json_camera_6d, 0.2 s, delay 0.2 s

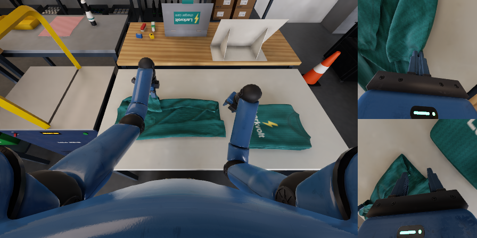R 284 -68 762, 0 14 99, 77 64 -10, 50. L -159 -152 867, 0 51 86, 8 -86 51, 3. Base. Head 0 60. Camera 736, 0 -50 -87
{"right": {"position": [0.284, -0.068, 0.762], "rotation": [0.644, -0.758, 0.108, 0.765, 0.637, -0.095], "gripper": 0.050}, "left": {"position": [-0.159, -0.152, 0.867], "rotation": [-0.997, -0.070, 0.044, 0.082, -0.858, 0.506], "gripper": 0.003}, "base": [0.000, 0.000, 0.000], "head": [0.002, 1.046]}

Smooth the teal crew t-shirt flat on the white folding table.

{"right": {"position": [0.284, -0.068, 0.762], "rotation": [0.644, -0.758, 0.108, 0.765, 0.637, -0.095], "gripper": 0.050}, "left": {"position": [-0.164, -0.152, 0.850], "rotation": [-0.993, -0.106, 0.060, 0.122, -0.874, 0.470], "gripper": 0.004}, "base": [0.000, 0.000, 0.000], "head": [0.002, 1.046]}
